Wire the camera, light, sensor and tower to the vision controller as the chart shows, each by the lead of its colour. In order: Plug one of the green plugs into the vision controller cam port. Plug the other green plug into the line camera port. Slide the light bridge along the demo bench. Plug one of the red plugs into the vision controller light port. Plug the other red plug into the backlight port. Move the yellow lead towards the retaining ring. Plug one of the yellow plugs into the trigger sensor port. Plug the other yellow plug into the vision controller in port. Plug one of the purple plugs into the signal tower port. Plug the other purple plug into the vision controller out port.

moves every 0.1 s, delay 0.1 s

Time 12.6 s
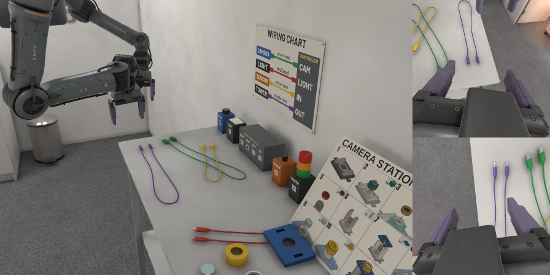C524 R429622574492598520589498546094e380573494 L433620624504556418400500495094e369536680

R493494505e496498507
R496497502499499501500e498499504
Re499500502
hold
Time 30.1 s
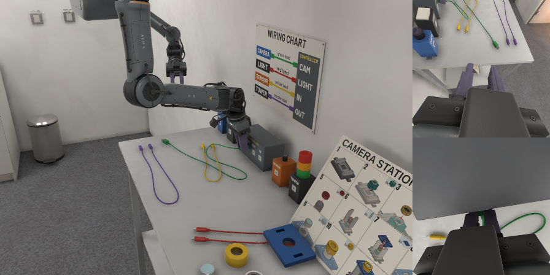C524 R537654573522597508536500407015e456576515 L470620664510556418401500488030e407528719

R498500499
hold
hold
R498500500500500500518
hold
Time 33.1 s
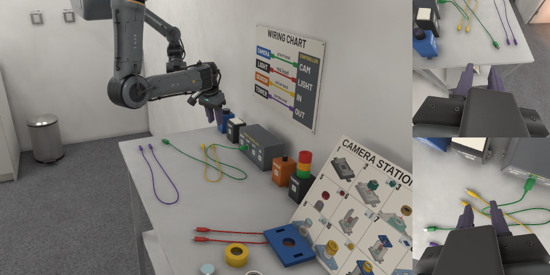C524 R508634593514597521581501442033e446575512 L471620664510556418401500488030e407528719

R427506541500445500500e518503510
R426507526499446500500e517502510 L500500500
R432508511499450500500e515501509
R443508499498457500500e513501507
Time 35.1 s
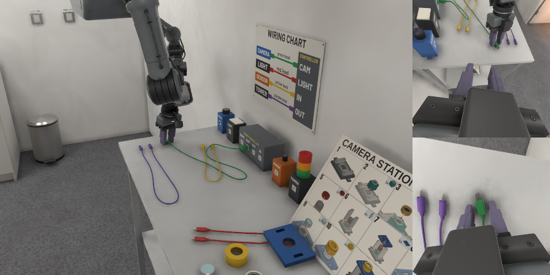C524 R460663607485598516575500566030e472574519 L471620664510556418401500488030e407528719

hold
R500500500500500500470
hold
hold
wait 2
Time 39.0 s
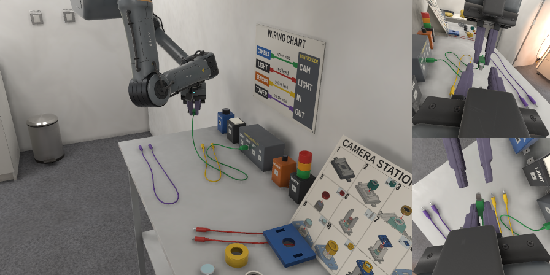C524 R490628601499595530600500502013e461574511 L490625611503509400400500497030e437554687

L500502486
L500500493
L500500498
hold
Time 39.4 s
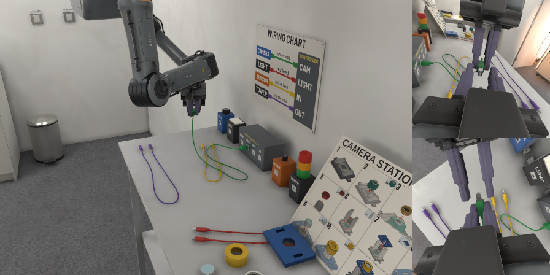C524 R490628601499595530600500502013e461574511 L489626606502508400400500498030e438556684

L500500500500500500470
hold
hold
hold
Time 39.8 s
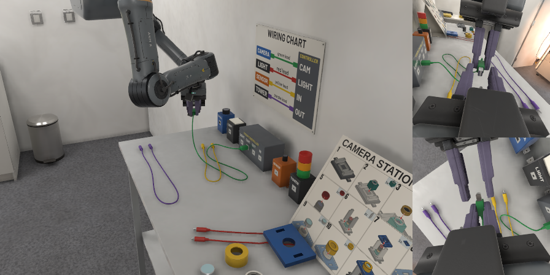C524 R490628601499595530600500502013e461574511 L489626606502508400400500498030e438556684

hold
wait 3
R501500500500500500514
hold
hold
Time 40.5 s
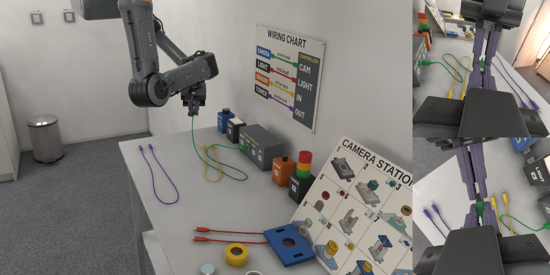C524 R490628601499595531600501503013e461574511 L490626606502508400400500498007e438556684

hold
hold
hold
L501500500500500497500
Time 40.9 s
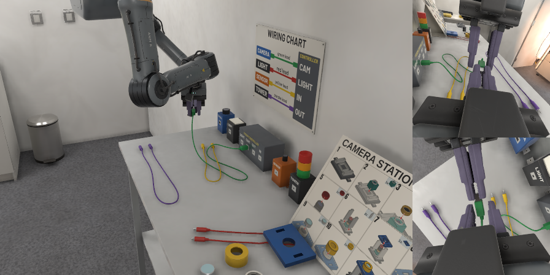C524 R490628601499595531600500502027e461574511 L489626606502508400400500498007e438556684

R499500500 L501500500501502479500
L500500500502503459500
L500500500501504450500
L499500500501504449500
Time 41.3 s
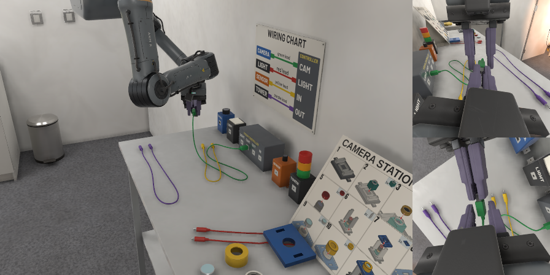C524 R490628601499595531600500502027e461574511 L490626606502509400405532501007e438555686

L501499500502504449500
L500500500502504449500
L500500500501504449500
L499500500501504453500
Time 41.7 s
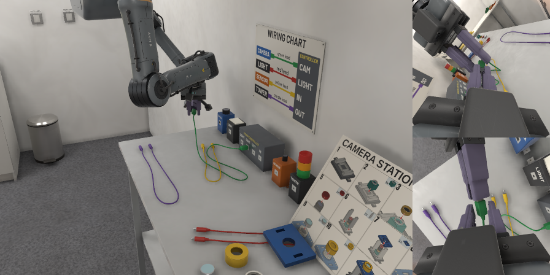C524 R490628601499595531600500502027e461574511 L490626606502509400464593508007e439551689

L500500500501502471500
L501500501500501490500
L500500500
R500500500500500500473
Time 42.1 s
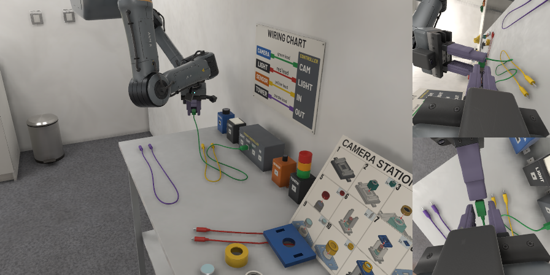C524 R490628601499595531600500502027e461574511 L489626606502508400500600508007e440551689

hold
hold
hold
hold
hold
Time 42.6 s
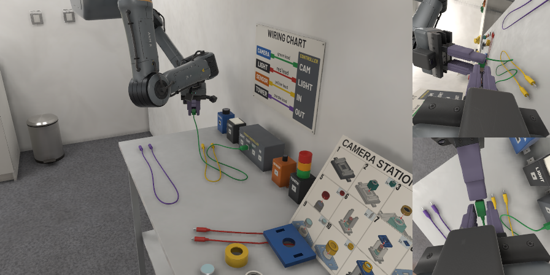C524 R490628601499595531600500502016e461574511 L490626606502508400499600508007e440551689

L500500500500500500519
hold
hold
hold
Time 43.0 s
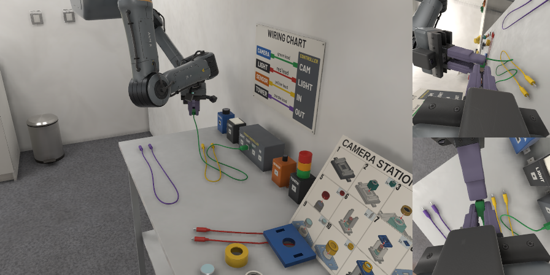C524 R490628601499595531600500502015e461574511 L490626606502508400499600508014e440551689

hold
hold
L499499515501499501504
R500500499500501500500 L498497531501498503500
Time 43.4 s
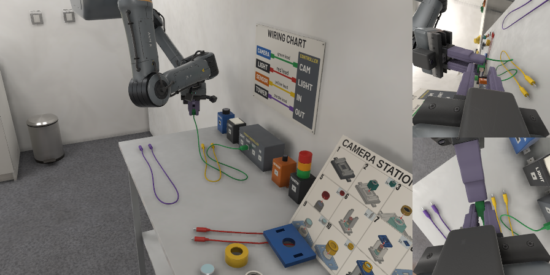C524 R490628600499595530600500502015e461574511 L489626608502509400499600509030e439550691

R501502496500506500500 L496497540503494514500
R502506493499512500500 L495497539505489527500
R503511501499521500500 L493498537506487533500
R504516515499529500500 L492498536506486535500
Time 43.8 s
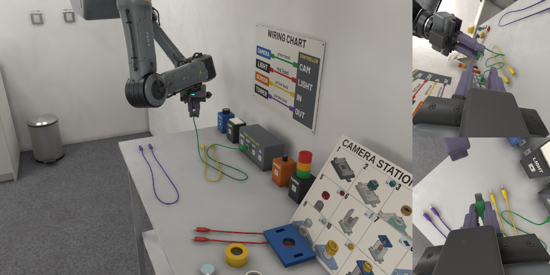C524 R490629599503596529599501489015e459574508 L488625623510516402470595513030e433546699

R505522525498532500500 L491497536506486535500
R506526532498533500500 L489497536506486534500
R508528538498534500500 L488497536506486534500e477480520
R509528540498534501500 L485497536506486535500
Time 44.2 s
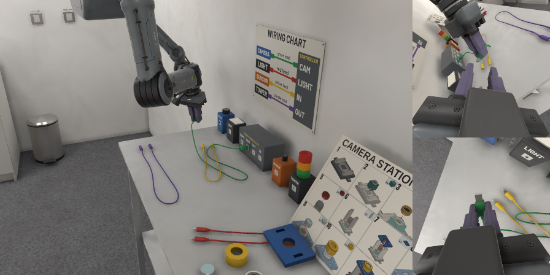C524 R493640611514597522583500444015e465574510 L484623639518534408425565509030e420540710

R510526538499533501500 L483496536506486535500
R513522535499531501500 L481495536506487534500
R519517529499525501500 L481495533505489529500
R523512524500518501500 L483495530504491523500
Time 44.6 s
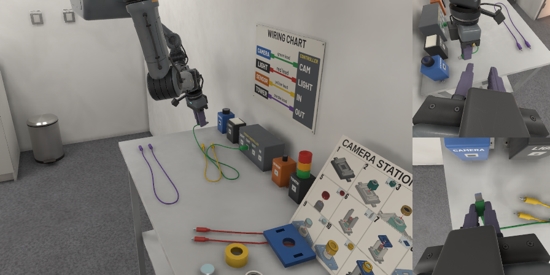C524 R500651628520597510544500410015e470575536 L475621657514553416401514493030e410529718

R522507516500510500500 L485496522503494515500
R518503509 L489497516501498507500
R510501504 L494498508500500502500
hold
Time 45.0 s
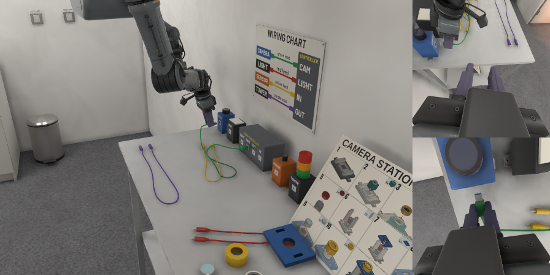C524 R507654633521597508536500407015e472574545 L470620664511557418401500487030e407525720

L499500499500500500500
hold
hold
hold
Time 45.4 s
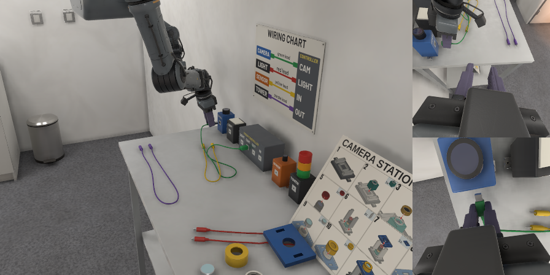C524 R507654633521597508536500407015e472574545 L470620664511557418401500487030e407525720

hold
R502500501
R504500502
R506499503
R506499503
R505499502500499500500
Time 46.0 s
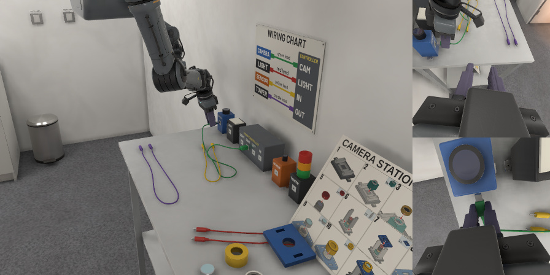C524 R509653633521597508536500407015e473574546 L470620664511557418401500487030e407525720

R505499502
R505500502
R504499502
L501500501
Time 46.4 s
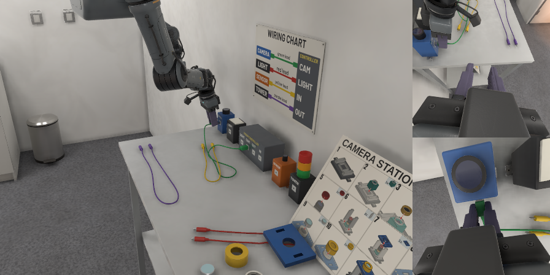C524 R511654634520598508537500407015e473573547 L470620664511557418401500487030e407525720

hold
hold
R506498503
R510497504
R511497505
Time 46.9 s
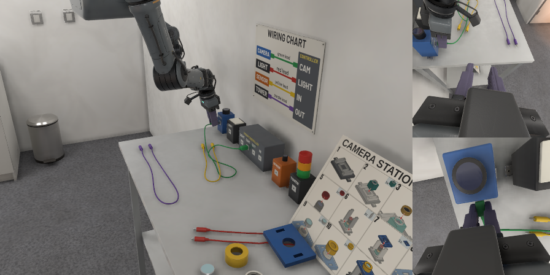C524 R511654634520598508537500407015e474573548 L470620664511557418401500487030e407525720

R511496505
R513496506
R515495506
R514495506
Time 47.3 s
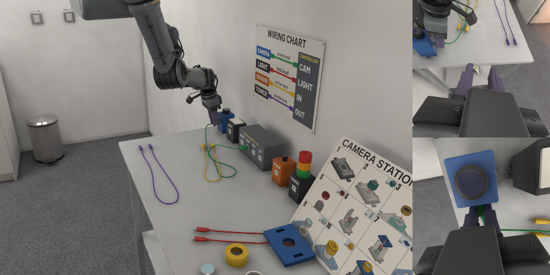C524 R513653635519598507537500407015e474573549 L469620664511557418401500487030e407525720

R511495505
R507497503
R504498502
R501499501
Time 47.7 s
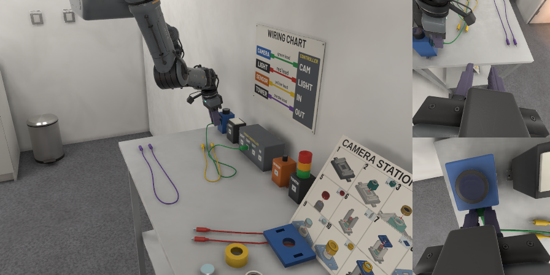C524 R513654635519598507537500407015e474573549 L470620664511557418401500487030e407525720

R498500500
hold
hold
hold
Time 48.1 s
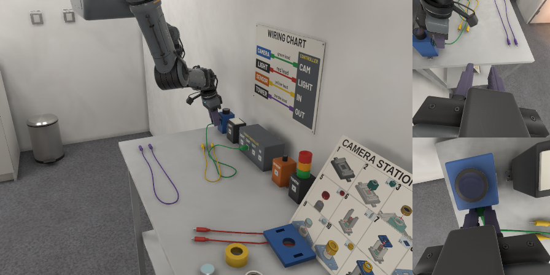C524 R513654635521597508537500407015e474573548 L470620665511557418401500487030e407525720

R498499499500500500518
hold
hold
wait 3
R500501500
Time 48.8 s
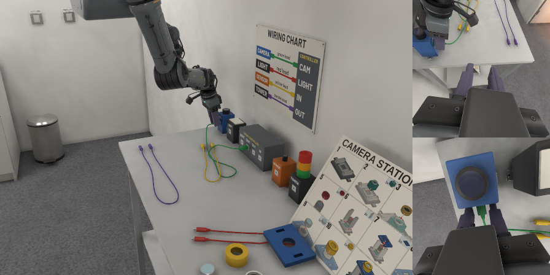C524 R512653635521597508537500407033e474573548 L470620664511557418401500487030e407525720

hold
hold
hold
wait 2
Re490502502
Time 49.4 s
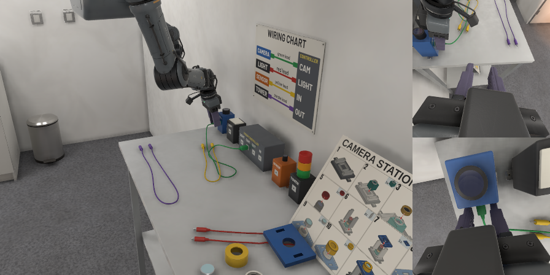C524 R512654635521597508537500407033e474573548 L470620664511557418401500487030e407525720

Re484503505
Re484502506
R500499500500500500527e486501506
R494491496e489502496
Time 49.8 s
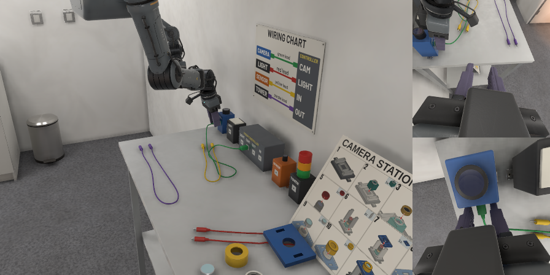C524 R512654635521597508537500407033e469574550 L470620664511557418401500487030e407525720

R485481491e492505483
R484475475499501501500
R487473459498501503500
R495477448498501504500
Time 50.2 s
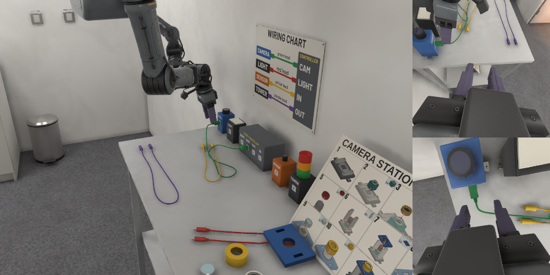C524 R507645627519598508536500407054e465576543 L470620665511557418401500487030e407525720

R502484443498501504500
R508489440498501504500
R511492440499501503500
R512493440499501502500
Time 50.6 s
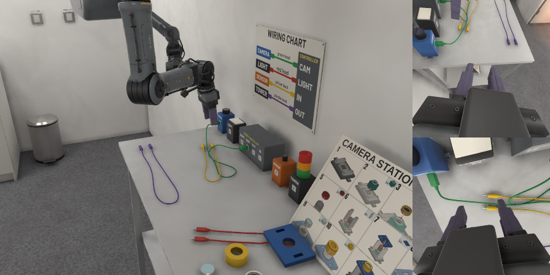C524 R508638602514599506535501406060e457577523 L470620664511557418401500487030e407525720

R513494441498501502500
R514495441498501502500
R515495442499501502500
R515495442499501502500
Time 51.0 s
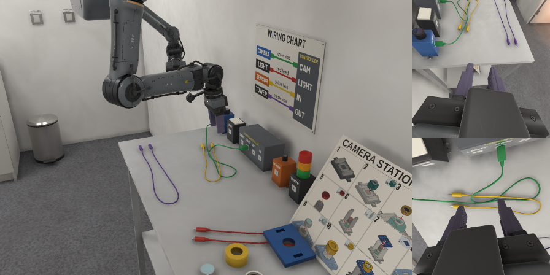C524 R513635576510599504534500406060e442575515 L470620664511557418401500487030e407525720

R515496442499501502500
R516496442499500502500
R516496442498500502500
R517497442498501502500
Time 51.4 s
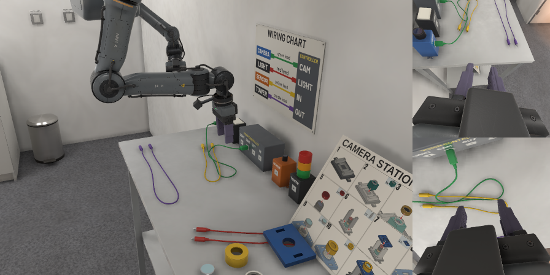C524 R519633550507600503533501406060e428573524 L470620664511557418401500487030e407525720

R517497442499501502500
R516497443499501502500
R517497443
R518497442499501502500
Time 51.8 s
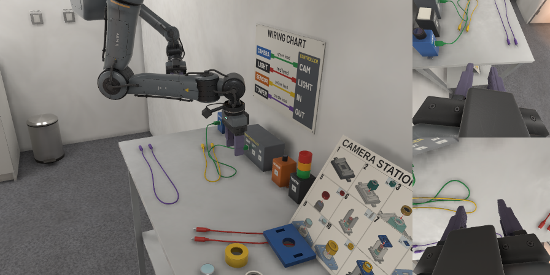C524 R526632524504600502532501405060e432575535 L470620664511557418401500487030e407525720

R518497442499501502500
R519496442498500502500
R519497443
R519497443499501501500
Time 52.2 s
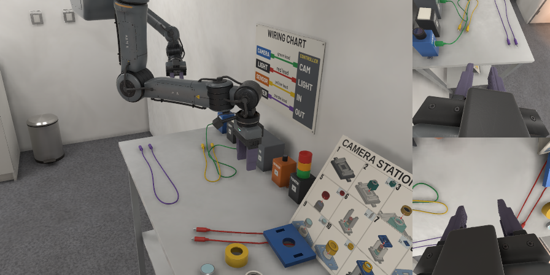C524 R533631495501600500532500405060e451577534 L470620664511557418401500487030e407525720

R519497443
R520498442
R520498443
R519499447
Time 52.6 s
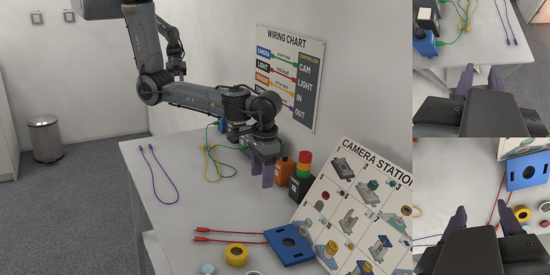C524 R541630470500600501531501405060e468576522 L470620664511557418401500487030e407525720

R519500453
R519503467
R518505482
R512505493
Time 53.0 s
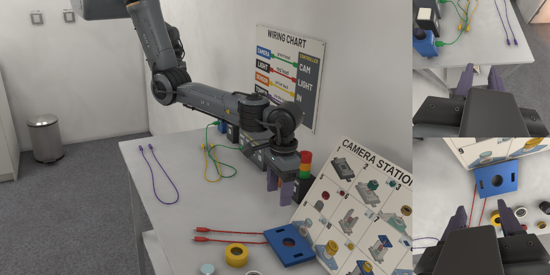C524 R549631455500600501531500405060e477572512 L470620664511557418401500487030e407525720

hold
hold
hold
hold
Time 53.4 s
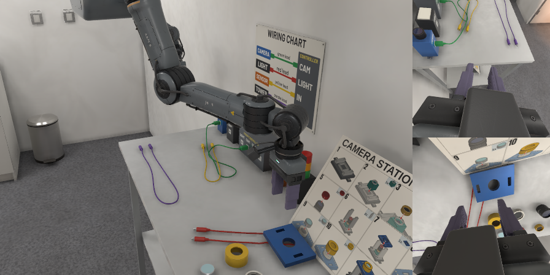C524 R551632454500600500531500405060e479570509 L470620664511557418401500487030e407525720

hold
R501500501
hold
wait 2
R500502500 L500502500
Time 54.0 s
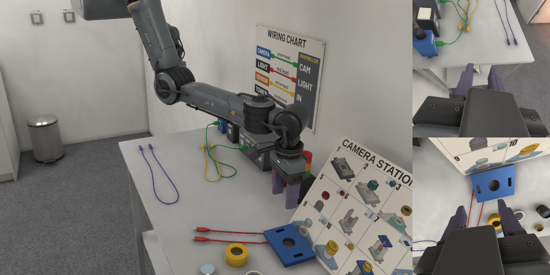C524 R551632454500600500531500405060e480570510 L470620664511557418401500487030e407525720

R500508500e500507500 L500507500e501506500
R500516500e500516500 L500515499e501514501
R499522500e500521500 L500522499e501521500
R499524500e500521499 L500524500e502523499
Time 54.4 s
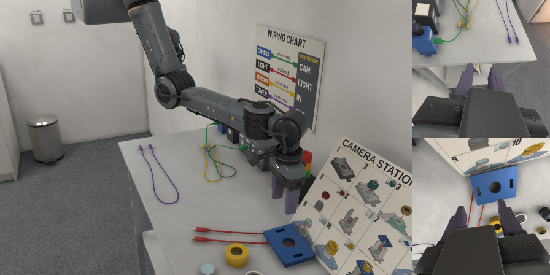C524 R551638454500600500531500405060e479576509 L470626664511557418401500487030e407531720

R500523500e500520499 L500523500e501522499
R500519500e501520500 L500519500e499519500
R500511500e501517501 L500511501e498514502
Re501509501
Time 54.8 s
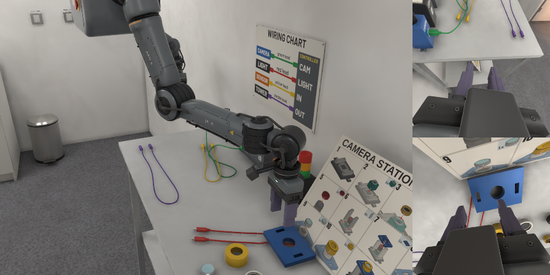C524 R551646454500600500531500405060e479583509 L470634664511557418401500487030e408538720

hold
hold
hold
hold
R501508499500499500500
